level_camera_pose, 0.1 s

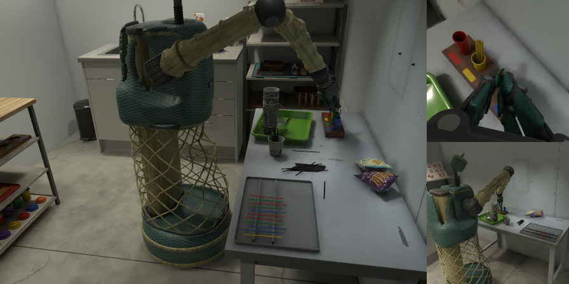R 582 644 1642, 48 85 20, 38 1 -92, 11. Base. Camera 778, -2 45 89, 100 4 0
R646661660548585520538501408011 B500500500

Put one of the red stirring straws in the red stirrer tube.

R645661661
